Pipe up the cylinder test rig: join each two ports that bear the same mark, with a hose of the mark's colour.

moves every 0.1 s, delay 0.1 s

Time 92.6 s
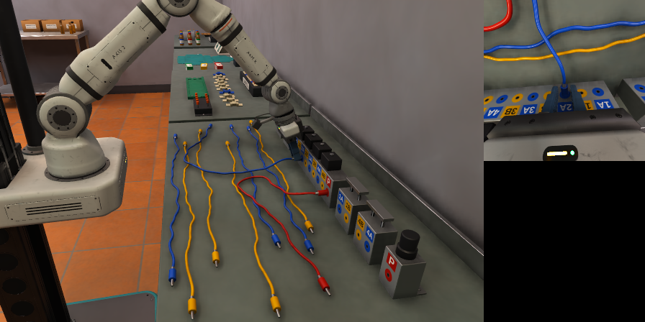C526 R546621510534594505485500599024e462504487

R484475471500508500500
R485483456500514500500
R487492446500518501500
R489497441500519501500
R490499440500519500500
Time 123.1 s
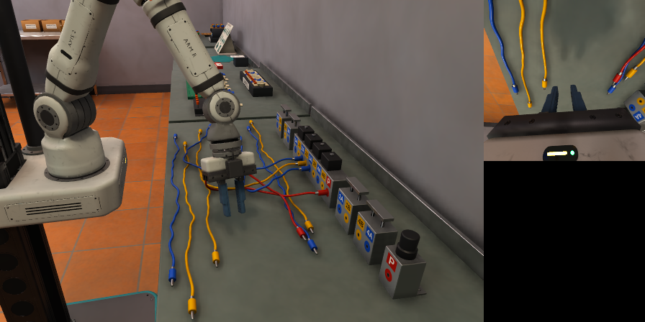C526 R498613414513594469593500538024e437484451

R482509472499515500500
R486512478500512500500
R490514483500509500500
R493513488500506500500
R496511493
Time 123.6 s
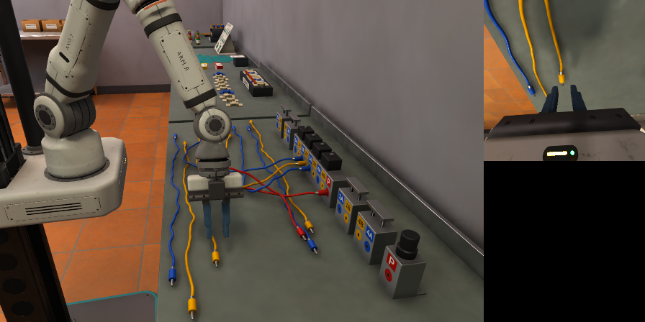C526 R490619401506594467599500516024e439487443

R497507497
hold
hold
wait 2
R500507499
R500515499
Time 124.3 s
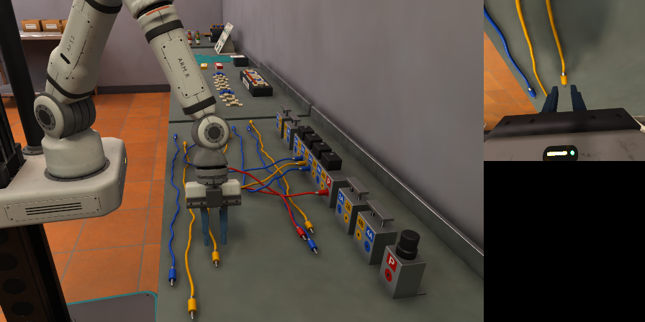C526 R489622400505594467599500515024e441488442

R501520499
R500519500
R500515500
R500510500
R500506500
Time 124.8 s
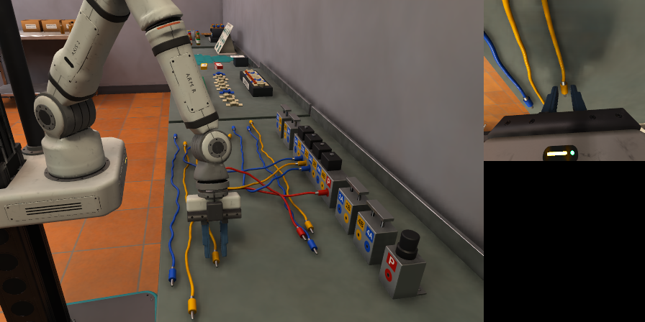C526 R489630400505594467599500515024e447493439

hold
hold
R500499500499500500476
hold
hold
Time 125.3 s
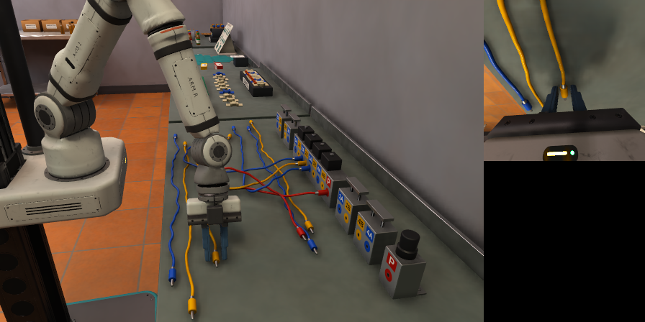C526 R489631400505594466599500515024e448494438

hold
hold
hold
R500499500
R501492501
R501483503500499500500
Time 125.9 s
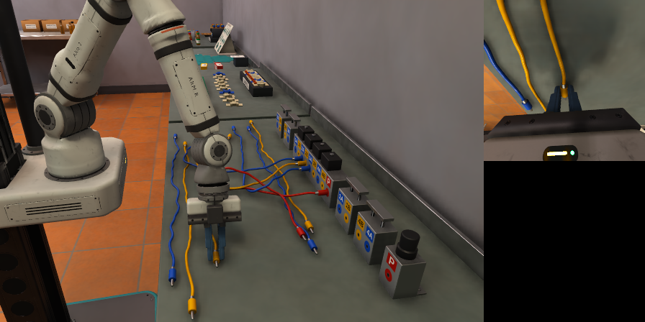C526 R489631400505594466599500515013e448494438

R502475505501494500500
R503471506501488500500
R504469506500483500500
R504469508500481500500
R505469510500480501500
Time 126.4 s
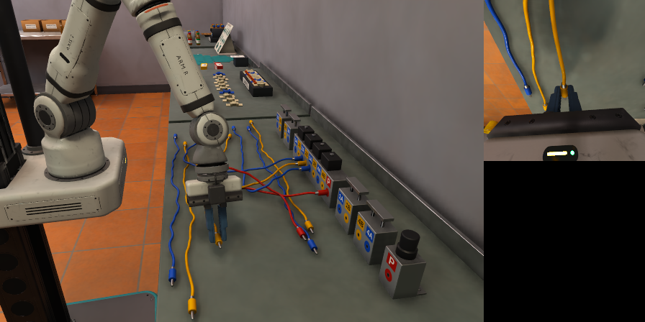C526 R491619402510594467596500529013e438486443

R505470511501480501500
R507471513501480500500
R508472515500480500500
R509474518500479500500
R510477521500479500500
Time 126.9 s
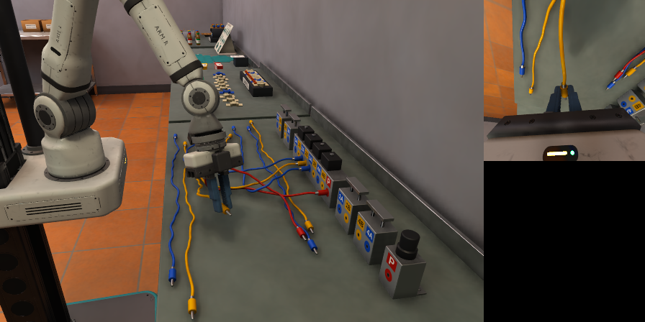C526 R494603408521594473580500561013e426479450

R511480523501480500500
R512482524501480500500
R513484526500479500500
R513487527500479500500
R513490528500480500500
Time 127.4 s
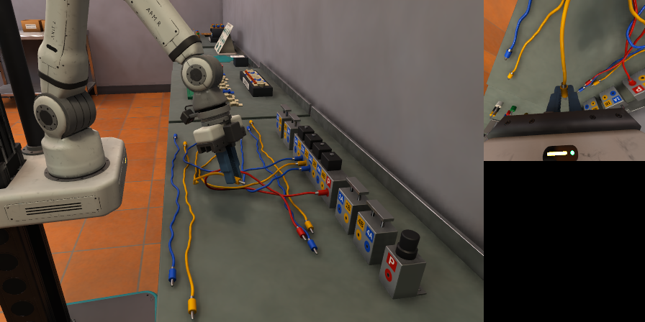C526 R500593420529594482553500585013e418475456

R514492529501480500500
R514495530501480500500
R514496529501479500500
R514499529500479500500
R514500530500480500500
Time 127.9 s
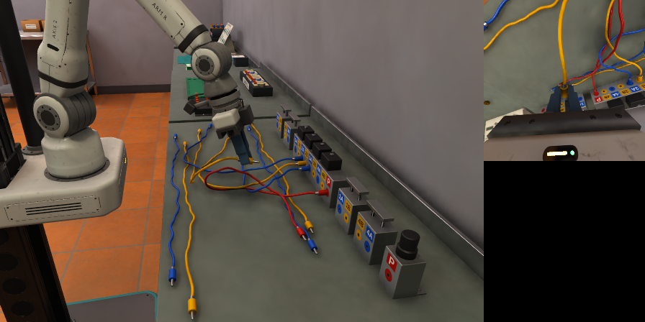C526 R506589435533594493519500598013e418475459

R515501531500480500500
R516501533501481500500
R519504539501487500500
R523508546500493500500
R526514550500497500500
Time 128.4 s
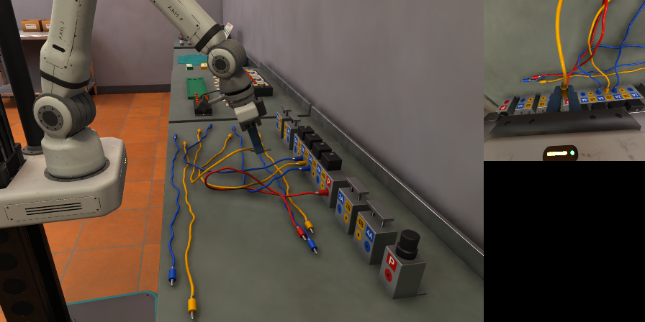C526 R515590452534594504487500599013e424477461

R526520548
R525530540
R524539532
R524545524
R525545518
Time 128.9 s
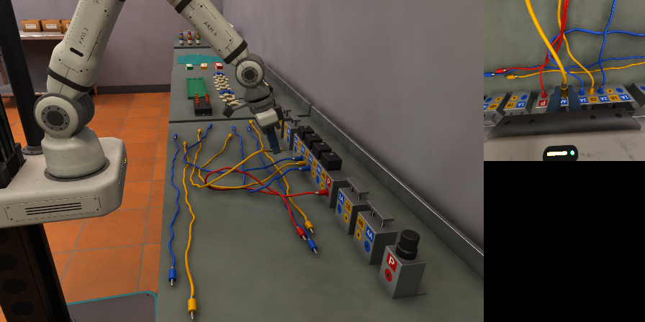C526 R528603475533594505484500599013e440484469

R526539513
R527532509
R525523505
R522516503
R517508502
